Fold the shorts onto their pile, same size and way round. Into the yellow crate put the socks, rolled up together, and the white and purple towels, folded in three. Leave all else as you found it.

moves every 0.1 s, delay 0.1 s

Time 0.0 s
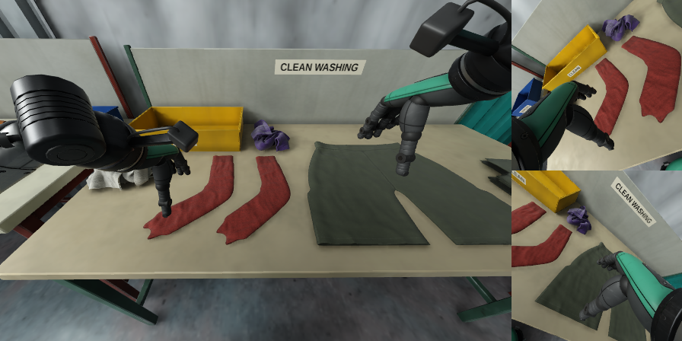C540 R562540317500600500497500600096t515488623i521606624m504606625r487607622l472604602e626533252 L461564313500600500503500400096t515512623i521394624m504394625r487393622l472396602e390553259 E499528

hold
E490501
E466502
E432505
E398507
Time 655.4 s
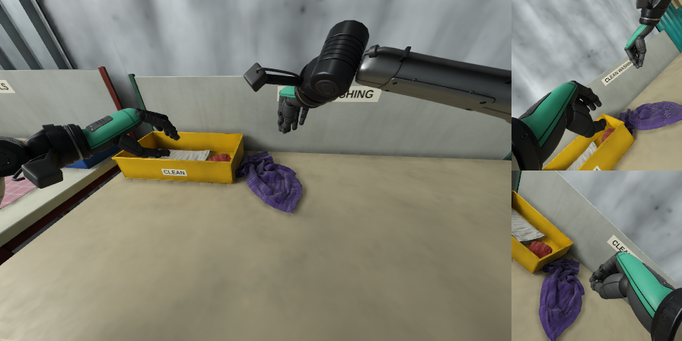C535 R521537352495594534490465593000t515544623i522553627m504549625r487551622l472553609e600518273 L451541339546570556456572446027t515474624i521433626m504433626r488432622l472430609e394582243 E506524

R497480491502494500500
R497480491502494501500
R498480492502494501500
R498480492502494500500e504494495
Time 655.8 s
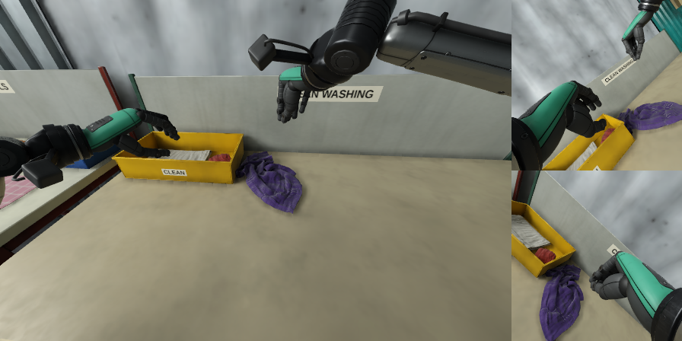C535 R520529349492593537482463591000t515544623i522553626m504549625r487551622l472553609e602516272 L451541339546570556456572446027t515474624i521433626m504433626r488432622l472430609e394582243 E506524

R498480491502494500500e503492494
R497480491502494500500m500500499
R497481491501494501500
R498480492502494501500
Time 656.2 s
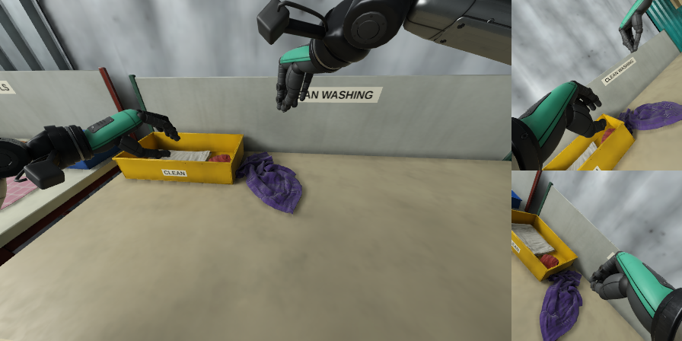C535 R519521346489592538475460588000t515544623i522553626m504549625r487551622l472553609e603514270 L451542339546570556456572446027t515474624i521433626m504433626r488432622l472430609e395582243 E506524

R498480492502494501500
R498480491502494500500
R497480491502494500500
R497480491502494500500
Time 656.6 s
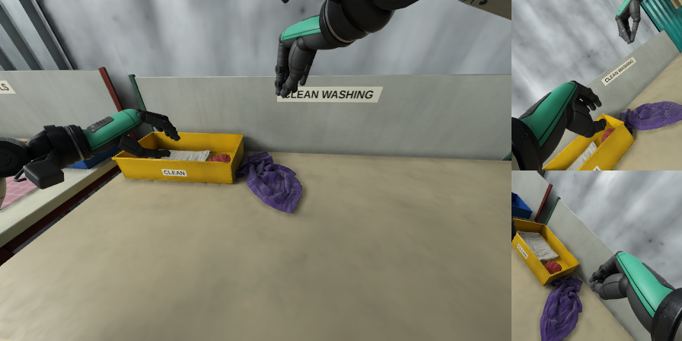C535 R518513342485591540468458585000t515544623i522553626m504550624r487551622l472553609e604513268 L451541339546570556456572446027t515474624i521433626m504433626r488432622l472430609e394582243 E506524

R497481491501494501500
R497480492501494501500e500494497
R498480492501494501500i500497499e500494497
R497480491501494501500e500494497
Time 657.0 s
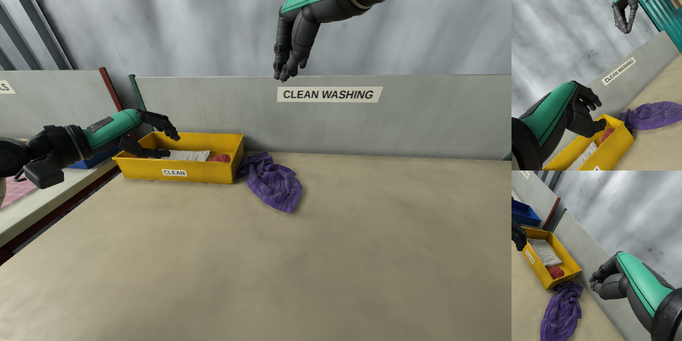C535 R516505339481590540461456581000t515544623i522553626m504550624r487551622l472553609e604511267 L451541339545570556456572446027t515474624i521433626m504433626r488432622l472430609e394582243 E506524

R497480491501494501500
R497480491501494501500
R497481491501494501500
R498481491502494501500
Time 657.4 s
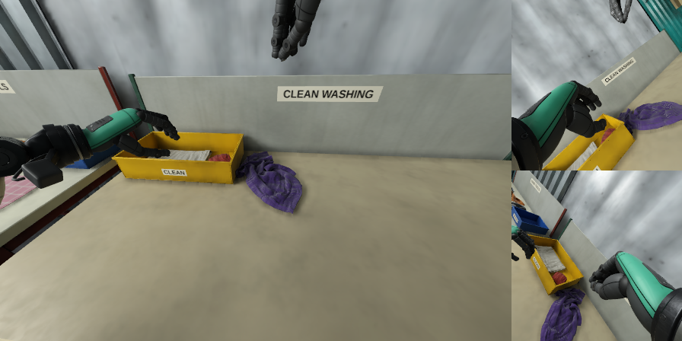C535 R515497335476589539455454576000t515544623i522553626m504550624r487551622l472553609e604509267 L451541339545570556456572446027t515474624i521433626m504433626r488432622l472430609e394582243 E506524

R498481492502494501500
R497480492501494501500
R497480491501494501500
R497481490501494501500
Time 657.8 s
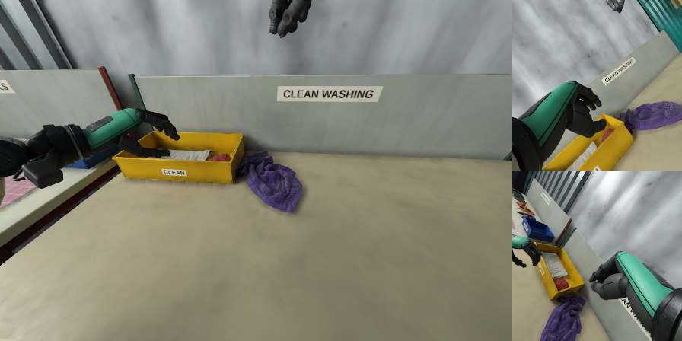C535 R514489332471588539449452571000t515544623i522553626m504550624r487551622l472553609e603507267 L451541339545570556456572446027t515474624i521433626m504433626r488432622l472430609e394582243 E506524

R497481491501494501500
R497480491501494501500
R497480491501494501500
R497481491501494501500e496493499
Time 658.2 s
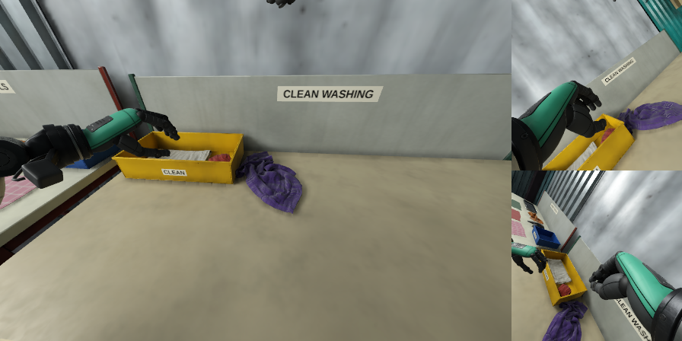C535 R512481328467587538444450566000t515544623i522553626m504550624r487551622l472553609e601506267 L451541339545570556456572446027t515474624i521433626m504433626r488432622l472430609e394582243 E506524

R497483492501495501500
R498484493502495501500
R498487494501496501500
R499491496501497500500
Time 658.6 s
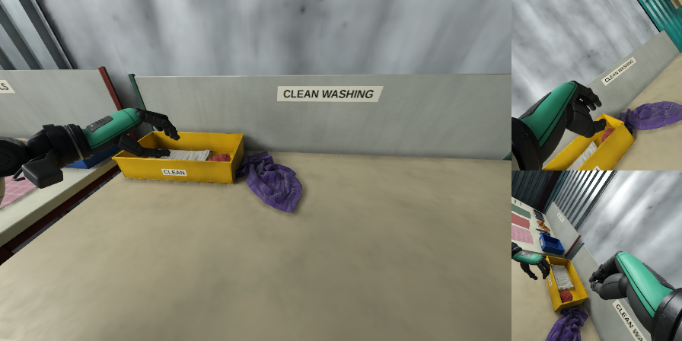C535 R511473324463585537439448560000t515544623i522553626m504550624r487551622l472553609e600503267 L451541339546570556456572446027t515474624i521433626m504433626r488432622l472430609e394582243 E506524

R499495497
hold
hold
hold
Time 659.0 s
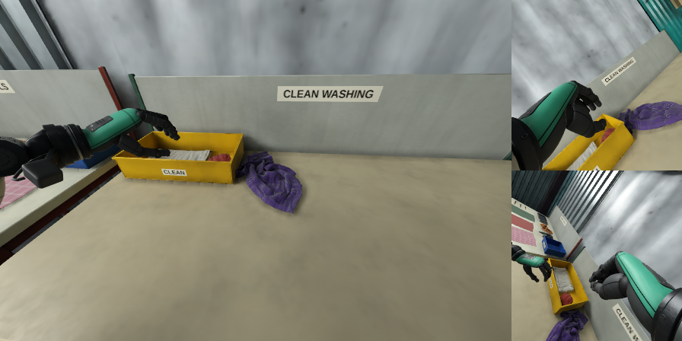C535 R511471323462585536438448558000t515544623i522553626m504550624r487551622l472553609e599502267 L451541339545570556456572446027t515474624i521433626m504433626r488432622l472430609e394582243 E506524

R501506501499501500500t499499500i500500499m500502501r500502500l500502500
R502513502498502499500t499488501i501510501m500509501r500509501l498510501
R503522504498503499500t499477501i501518502m499521503r500520501l499516501
R504528504497504498500t500475500i500521500m500523500r500522500l500518500
R506534505496505497500i499517499m500516499r500515499l501513499
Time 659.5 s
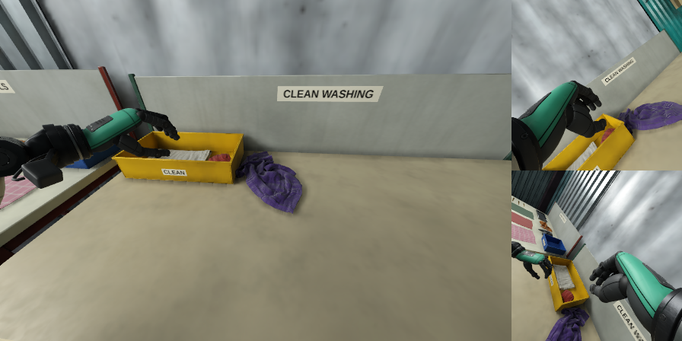C535 R511476324464586536439449561012t514534624i523561627m504559626r487560622l470562610e600504267 L451541339546570556456572446027t515474624i521433626m504433626r488432622l472430609e394582243 E506524

R506537506496505497500t500492500i499508498r500507499l501509499e512510495
R506538506496505497500t500498500i499503499l501505499
R505538506496506497500m500501500r500501500l501503500
R505538506496506497500i499499500
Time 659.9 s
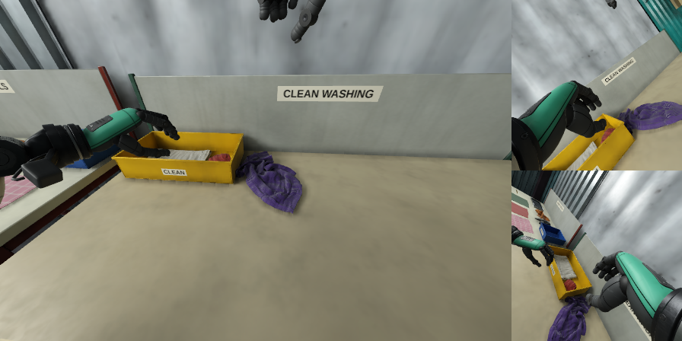C535 R514490326470589533442455567044t514517624i522576626m504575625r487575622l472577609e605509266 L451541338546570555456572446027t515474624i521433626m504433626r488432622l472430609e394582243 E506524

R506538506496506497500t501501501
R506538507496505497500
R506538507496505497500t501501500e507509497
R505538507496505497500
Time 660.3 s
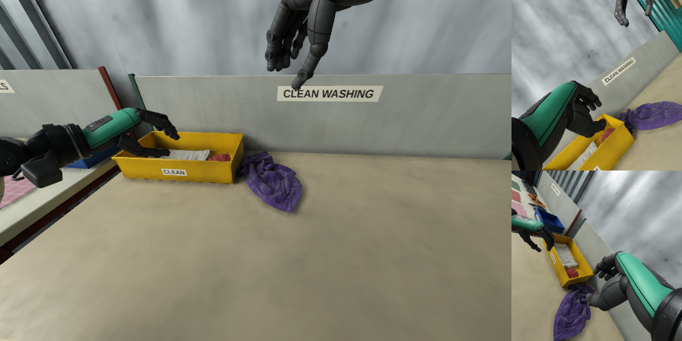C535 R516506329476592531446461574043t515517625i521576626m504575625r487576622l472578609e608514265 L451541338546570556456572446027t515474624i521433626m504433626r488432622l472430609e394582243 E506524

R505538506496506497500
R505539506496506497500
R505538507496506497500
R505538507496505497500
